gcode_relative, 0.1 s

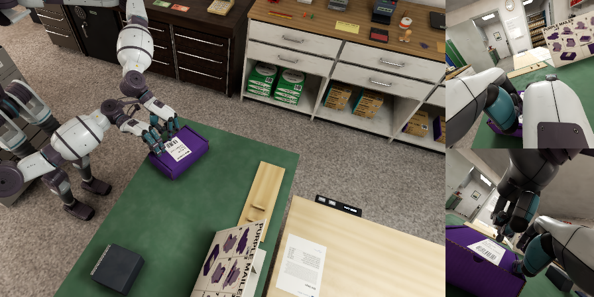R 718 11 938, 67 -25 -70, 65 -25 72, 32, tips 21 32 153, 30 84 155, 5 84 155. L 733 83 951, 25 -25 -93, -97 -9 -24, 0, tips 30 -54 100, 26 -60 154, 8 -54 93. Base. Camera 1176 -538 1879, -19 56 -81, 94 35 3

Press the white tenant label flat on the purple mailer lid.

T1 G91 G1 X0.0 Y0.0 Z0.0 A0.0 B0.0 C0.0 S49.9
T2 G91 G1 X-0.3 Y1.4 Z-2.0 A-1.4 B-2.3 C-2.7 S0.0
